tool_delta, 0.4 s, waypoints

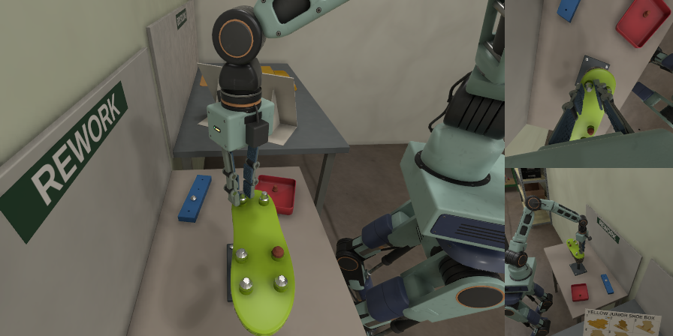R -14 341 396, 0 100 0, 76 0 65, 25. Base. Camera 576, 1 58 81, 100 -2 0

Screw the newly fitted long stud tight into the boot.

R500500500500500499486 B500500500
